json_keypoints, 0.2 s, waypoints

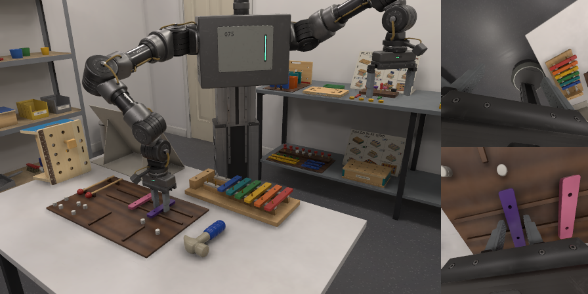R 438 -355 28, 0 0 -100, -67 -74 0, 36. L 537 353 401, 0 0 -100, 0 -100 0, 110. Base. Camera 1507 -284 643, -93 12 -36, 14 99 -3
{"right": {"points": [437.9, -355.0, 148.3, 456.8, -334.5, 28.3, 419.5, -376.0, 28.4]}, "left": {"points": [536.6, 353.3, 520.8, 536.5, 288.3, 400.8, 536.5, 418.3, 400.8]}, "base": [0.0, 0.0, 0.000]}

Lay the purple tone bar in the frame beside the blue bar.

{"right": {"points": [437.7, -354.9, 148.6, 444.6, -347.7, 28.6, 431.3, -362.6, 28.6]}, "left": {"points": [536.5, 353.3, 520.8, 536.5, 288.3, 400.8, 536.5, 418.3, 400.8]}}
